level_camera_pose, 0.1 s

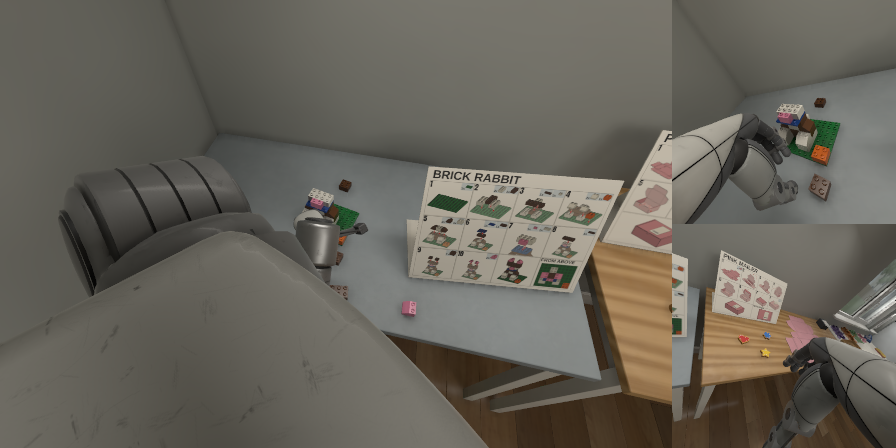R 658 412 -77, 0 100 0, 83 0 56, 104, tips 9 -10 133, 25 112 135, 7 113 135, -11 113 131. L -34 657 407, 16 98 8, 43 1 -90, 34, tips 15 -27 133, 25 -79 135, 7 -76 134, -11 -44 70. Base. Head 55 55. Camera 767, 0 82 57, 100 0 0
R664603231500600500583500556104t500500500i500500500m500500500r500500500 L492664352516598508543501410034t500500500i500500500m500500500r500500500 B500500500 E500500

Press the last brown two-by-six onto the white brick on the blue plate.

L493668344512599504528500404033t499501500i500501500m500499501
